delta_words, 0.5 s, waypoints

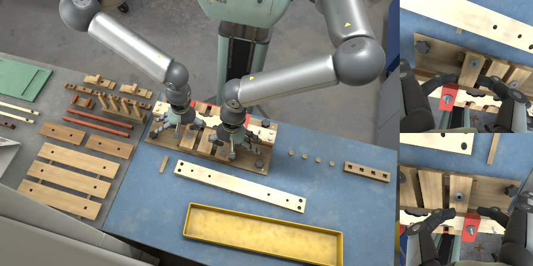R -84 971 500, 1 100 0, -100 1 9, 36, tips 0 -28 129, 23 99 133, 0 26 130, -23 100 132. L 73 970 430, 0 100 -1, -100 0 9, 36, tips 0 28 129, 23 -102 130, 0 -26 130, -23 -102 129. Base. Camera 1064, -3 90 44, 100 3 0

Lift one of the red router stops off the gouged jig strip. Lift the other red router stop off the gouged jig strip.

R left 40 up 32 away 18 tipaway 0 close 1t500500500i500505495m500499501r500503498 L right 49 up 30 away 11 tipaway 0 close 1t500500500i500500500m500500500r500500501 B500500500
